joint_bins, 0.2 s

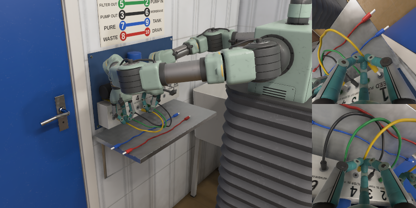R joints 86 -3 -103 67 104 -82 15, 571 94 98, 19 7 -98, 14 99 10, 0, tips 0 -10 147, 5 4 146, -5 4 145. L joints 78 34 -86 70 122 -105 -33, 573 244 97, -12 -7 -99, 19 98 -9, 0, tips 0 10 147, 3 -6 144, -7 -5 145. Torso joints 457. Base. Camera -231 987 628, 60 -70 -39, -76 -65 -1

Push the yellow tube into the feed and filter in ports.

129 126 122 134 113 132 150 30 128 128 128 128 128 128 128 128 128 127 122 129 116 129 125 120 23 128 128 128 128 128 128 128 128 128 128 128 128 128
